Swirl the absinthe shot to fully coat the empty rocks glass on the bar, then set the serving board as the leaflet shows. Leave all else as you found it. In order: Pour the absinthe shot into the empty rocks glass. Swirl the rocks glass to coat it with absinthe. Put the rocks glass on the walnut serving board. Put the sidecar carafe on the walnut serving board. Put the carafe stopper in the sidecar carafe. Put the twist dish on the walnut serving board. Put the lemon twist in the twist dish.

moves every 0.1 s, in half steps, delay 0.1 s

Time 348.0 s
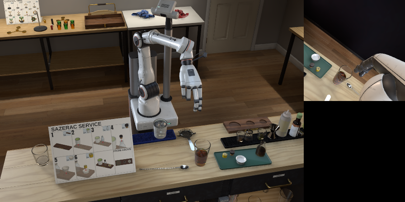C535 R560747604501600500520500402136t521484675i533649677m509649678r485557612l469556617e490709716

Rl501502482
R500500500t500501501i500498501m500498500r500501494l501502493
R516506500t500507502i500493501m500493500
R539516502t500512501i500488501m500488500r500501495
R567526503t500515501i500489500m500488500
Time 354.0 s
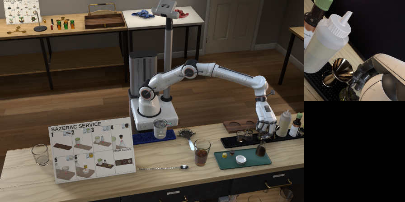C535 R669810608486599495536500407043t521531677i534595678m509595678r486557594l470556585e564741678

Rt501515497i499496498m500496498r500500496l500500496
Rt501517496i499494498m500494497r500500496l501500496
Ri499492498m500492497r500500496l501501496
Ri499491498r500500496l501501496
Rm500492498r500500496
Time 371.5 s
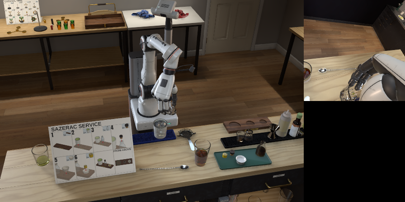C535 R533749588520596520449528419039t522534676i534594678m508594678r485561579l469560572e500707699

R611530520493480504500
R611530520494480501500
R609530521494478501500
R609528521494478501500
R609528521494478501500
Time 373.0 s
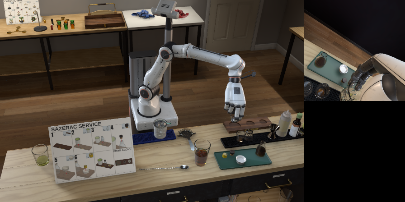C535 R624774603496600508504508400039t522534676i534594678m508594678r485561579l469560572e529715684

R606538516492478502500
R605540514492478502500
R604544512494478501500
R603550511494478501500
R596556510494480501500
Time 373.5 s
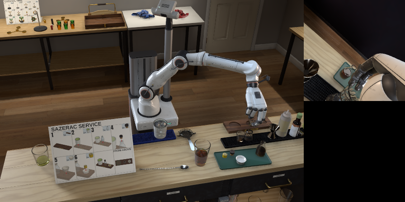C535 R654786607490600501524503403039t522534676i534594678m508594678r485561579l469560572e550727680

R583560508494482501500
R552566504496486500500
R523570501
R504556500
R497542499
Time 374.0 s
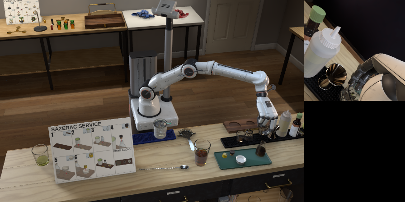C535 R669804609488599496535501406039t522534676i534594678m508594678r485561579l469560572e564740678

R495528498
R496520500
R498508501
hold
hold
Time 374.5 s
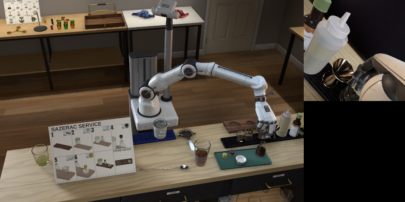C535 R669810608489599496535500406039t522534676i534594678m508594678r485561579l469560572e563740678

R496498500
hold
Rt500507499i500496499m500497499
Rt500501500i500500501m500499500
Rt500499500i500501500m500501500
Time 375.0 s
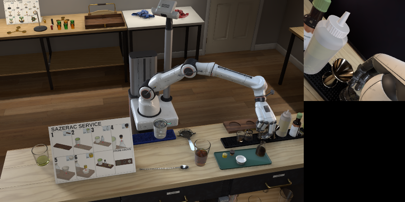C535 R669810608489599496535500406040t522533676i534594678m508595678r485561579l469560572e563740678

Rt500499500i500502500m500502500
Rt500498500i500502500m500502500
Rt500498500i500503500m500503500
Rt500492500i500511500m500510500r500498505l501497503
Rt500491500i500511499m500511500l500498504
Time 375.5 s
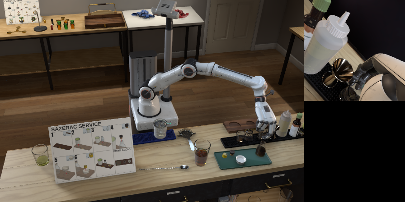C535 R669810608489599496535500406047t522530676i534598679m508598678r485561579l469560573e563740678

Rt500494500r500497510l501497508
Rt500499500m501503500l501500505
Rt500502500r500500505l501500503
Rr500500503l501500502
Rr500500503l500500502
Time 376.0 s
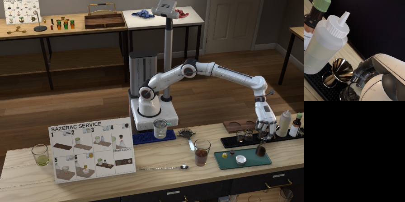C535 R669810608489599496535500406063t521524676i534608678m509608678r485558590l469557580e563740678

Rl500500502
Rr500500502l500500502
hold
hold
Rl501499501
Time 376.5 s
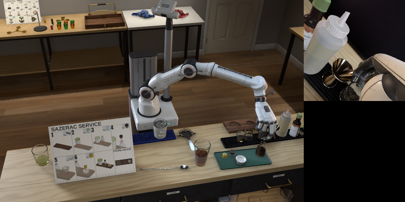C535 R669810608489599496535500406062t521525677i534608678m509608678r486558593l469556583e563740678

hold
R495496503l501499501
R494496501
hold
hold
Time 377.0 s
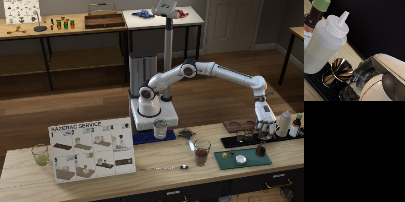C535 R669810608489599496535500406062t521525677i534608678m509608678r486558593l470555584e563739678

R497476504t500499500i500501500m500501500
R497450504t500493500i500507500m500507500
R491422500t500488500i500512500m500513500
R478412496500502500500t500483500i500516500m500517500
R446418488500508500500t500482500i499517500m500517500
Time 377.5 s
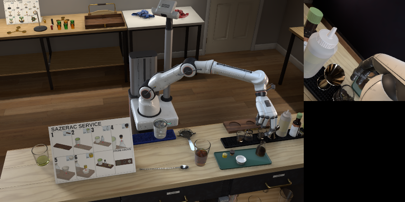C535 R668798608489599496535500406079t521516677i534617678m509617678r486558593l470555585e562738678

R412434479500512500500t500482500i499518500m500517500
R393446473500512500500t500482500i500518500m500517500
R389452475502510499500t500483499i500512501m500518500
R388458474500510500500t500488498i500507500
R387462472500510500500i500506499
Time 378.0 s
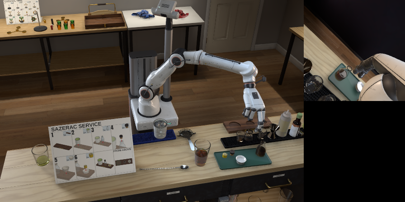C535 R643782602491599497526499403136t521487676i534644678m509645678r486558593l470555585e545724680

R388466474501510502500
R387468472501510502500
R385468471501510502500
R384470469501510502500
R386472470501512502500
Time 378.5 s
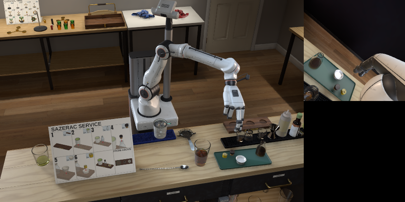C535 R613773594492600498517499401136t521484675i534647678m509649678r486558593l470555585e525713686

R386474470501512502500
R385472468498512501500
R385472468498514501500
R385472468501516502500
R386472466501516502500
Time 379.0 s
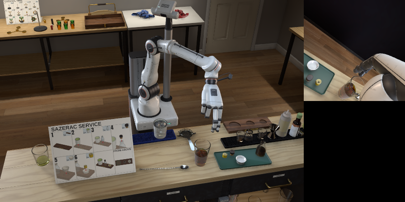C535 R583766585492600499505499400136t521484675i534647678m509649678r486558593l470555585e510709692

R386472466499516503500
R387472467499516503500
R385470468498516501500
R385470468498518501500
R386472470500518500500
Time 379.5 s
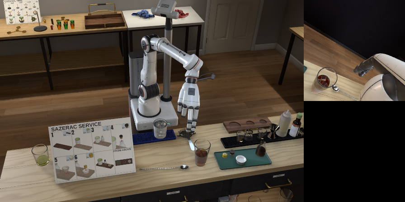C535 R552759576493600500491499400136t521484675i534647678m509649678r486558593l470555585e503708697

R387472472501516502500
R383472472499516503500
R384472474498516501500
R385472475498516501500
R387474479499516503500
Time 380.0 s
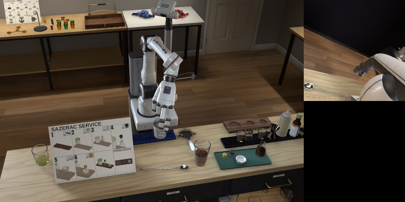C535 R521752568495600501476500403136t521484675i534647678m509649678r486558593l470555585e501708699

R383476481499514503500
R382478484498512501500
R382478488498512501500
R383478490499510503500
R383478493499508503500
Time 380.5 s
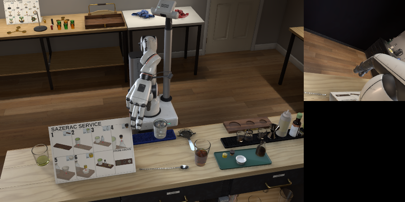C535 R490745564495600501464500407136t521484675i534647678m509649678r486558593l470555585e499708696

R382482495498508501500
R381484498498506501500
R383484501498504501500
R382484504498504501500
R381486507
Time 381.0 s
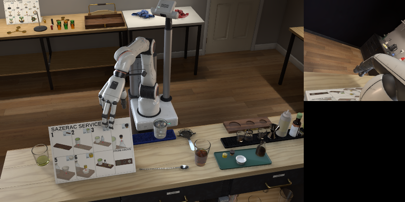C535 R457741562496600501460499408136t521484675i534647678m509649678r486558593l470555585e496708689

R384488508
R385490509500504500500
R382492513
R383496515
R384498517498500501500
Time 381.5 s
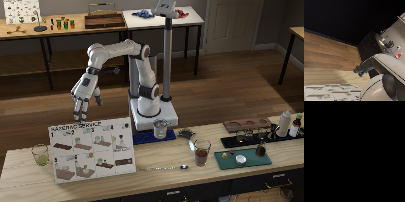C535 R424738565497600501458500409136t521484675i534647678m509649678r486558593l470555585e486712679

R385500518
R382504520
R384510521500502500500
R387516522
R390522523499502498500
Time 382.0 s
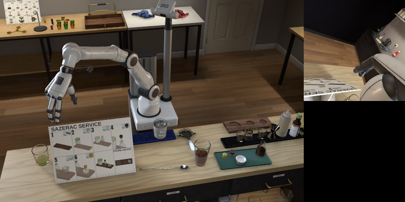C535 R392740569498600501458500409136t521484675i534647678m509649678r486558593l470555585e469720669

R392532524
R395546520
R407564513500502500500
R419580505499502498500
R435592494499498498500
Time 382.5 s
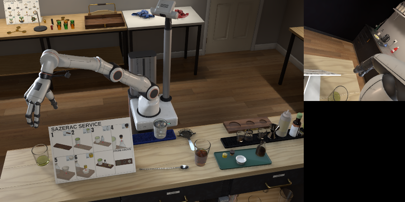C535 R364753574499600500457500409136t521484675i534647677m509649678r486558593l470555585e447737662

R450600486
R467602477500496500500
R479596473498494501500
R488580473
R495558478498496501500
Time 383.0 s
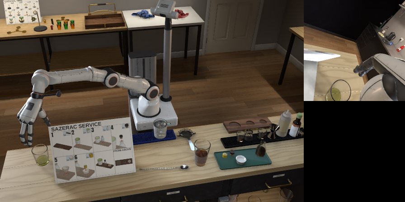C535 R353780569501600501461501408136t521484675i534647677m509649678r486558593l470555585e440746660

R502528487
R503508496
R504494500
hold
hold
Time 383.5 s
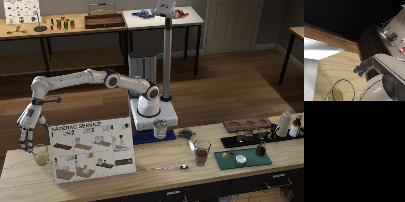C535 R352786566501600500462500407136t521484675i534647677m509649678r486558593l470555585e440747659

hold
R504498503
R506498503
hold
hold
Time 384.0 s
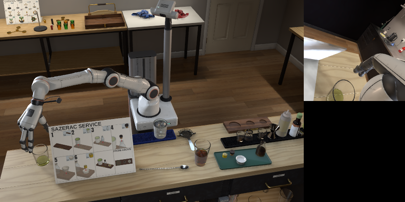C535 R353786566501600500462500407136t521484675i534647677m509649678r486558593l470555585e440746659

hold
hold
Ri499501500m499500500r500499502
Ri498501500m498500500r500498521l501497508
Ri497501500m497500500r498515557l501503540
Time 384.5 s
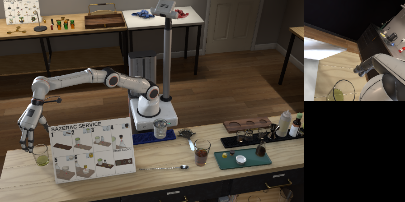C535 R353786566501600500462500407136t521484675i533648677m509649678r486557595l470555585e441745659

R503498501i497501500r493566575l495538566
Rm498500500r496594555l489579556
Rr499568522l488580524
Rr502529500l494551497
Rr501511498l500523491
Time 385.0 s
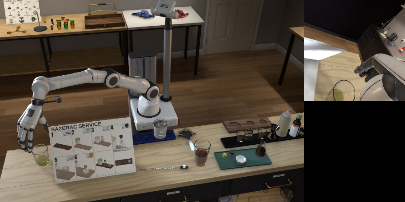C535 R353786566501600500462500407136t521484675i530648677m506649678r482641674l460631653e441746659

Rl501512494
Rl502506497
Rl500502499
Rt500509502i500497501m500498500r500498500l500499501
R504510495t500511502i500495501m500495500r500495500l500496502
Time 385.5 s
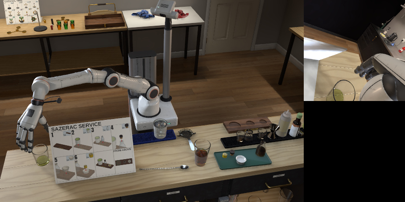C535 R353786566501600500462500407136t521484675i530647677m506649678r482650673l460646646e441746659

R506524486l500496502
R507540478t500506501m500496500r500495500l500498501
R506552481t500504500i500503498m500496500r500495500l500501500
R505562488i500505498m500496500r500495500l500501500
R504564495t500503500i500510497m500496500r500495500l500499501
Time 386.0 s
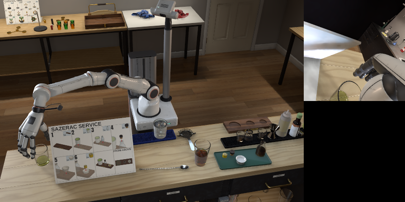C535 R353796562501600500462501407121t522497677i529636680m506642678r482642673l460644648e441746658

R504560498t500504500m500496500r500495500l500496502
R503554501m500495500r500495500
R502542504t500503500m500495500r500495500l500495502
R502530504t500503500m500495500r500495500l500495502
R502522504t500503500m500495500r500495500l500494502
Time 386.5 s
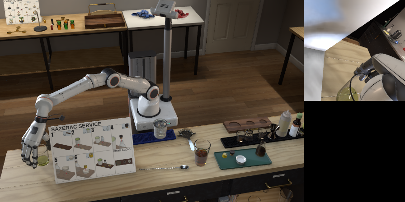C535 R354811561501600500462500407115t522502677i529641679m506635678r482634673l461635652e442745658

R503516501t500503500m500495500r500495500l500494502
Rt500503500m500495500r500495500l499494501
Rt500503500m500495500r500495500l499498500
Rt500503500m500495500r500495500l499501499
Rt500503500m500495500r500495500l499504498
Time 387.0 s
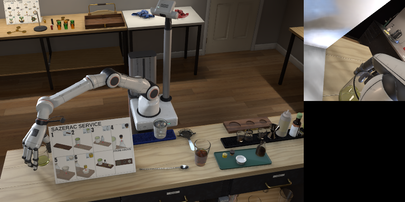C535 R354814561501600500462500407107t522506677i529641679m506627678r482626673l462619657e442745658

Rt500503500m500495500r500495500l499505498
Rt500503500m500495500r500495500l499505498
Rt500503500m500495500r500495500l499510497
Rt500503500m500495500r500495500
Rt500503500m500495500r500495500
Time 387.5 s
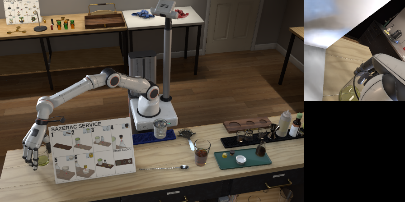C535 R354814561501600500462500407099t522510677i529641679m506620678r482619673l462622656e442745658

Rt500503500m500495500r500495500
Rt500503500m500495500r500495500
Rt500503500m500495500r500495500
Rt500503500m500495500r500495500l499503499
Rt500503500m500495500r500495500
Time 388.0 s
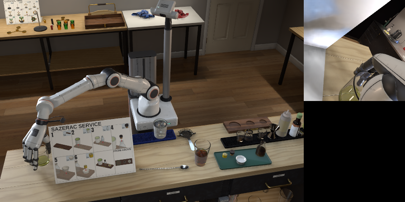C535 R354814561501600500462500407091t522515677i529641679m506612678r482611673l462625655e442745658

Rt500503500m500494500r500495500
Rt500503500m500500499r500495500
Rt500503500r500495500
R502498504t500503500r500495500
Rt500503499r500495500
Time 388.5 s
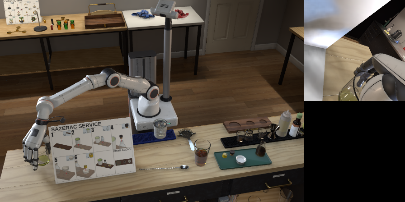C535 R354814561501600500462500407086t522518677i529641679m506610677r483603673l462625656e442745658

Rt500504499i500503499m500499500r500521500
Rt501519497i500494501m500495499l499503499
Rt502534494i500486503m500491498l499502499
Rt502538492i500484503m500489498
Rt501536492i500490501m500483497
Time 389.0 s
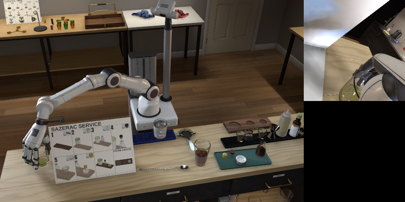C535 R354815561501600500462500407074t523525676i529630682m506611677r483623673l462623656e442745658

Rt501537491i500494500m500482497r500498500l499504499
Ri500498499r500497500
Rt501539490i500502499
Rm501483497
hold
